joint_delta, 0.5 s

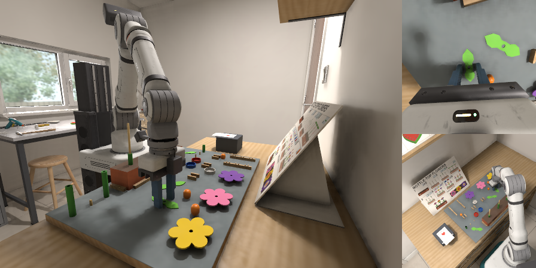R joints 36 34 99 0 47 -27, 505 -325 30, 0 0 -100, 15 99 0, 32. Torso joints 397. Camera 748 -665 281, -39 90 -21, 91 40 2

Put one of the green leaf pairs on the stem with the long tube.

R500501500500499500482
